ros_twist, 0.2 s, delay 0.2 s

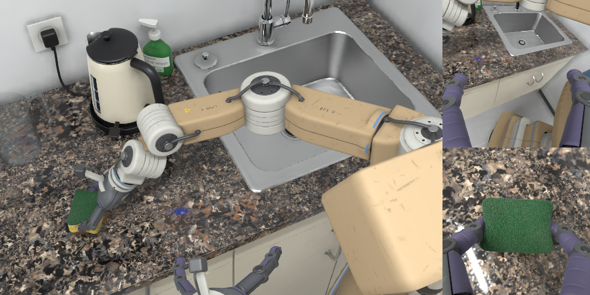R 639 -140 956, 58 17 -79, 28 -96 0, 70, tips 0 -43 146, 0 43 147. L 276 -11 1205, 15 -87 -48, -91 -31 27, 126, tips 0 75 146, 0 -74 147. Camera 142 340 1941, 23 -58 -78, -94 -35 -1

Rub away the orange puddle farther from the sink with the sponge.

right_twist: {linear: {x: 0.002, y: 0.000, z: -0.003}, angular: {x: 0.00, y: 0.00, z: 0.00}}
right_gripper: {position: 0.054}
right_thumb: {thumb_x: 0.000, thumb_y: 0.000, thumb_z: 0.000}
right_index: {index_x: 0.000, index_y: 0.000, index_z: 0.000}
left_twist: {linear: {x: 0.000, y: 0.000, z: 0.000}, angular: {x: 0.00, y: 0.00, z: 0.00}}
left_gripper: {position: 0.126}
left_thumb: {thumb_x: 0.000, thumb_y: 0.000, thumb_z: 0.000}
left_index: {index_x: 0.000, index_y: 0.000, index_z: 0.000}
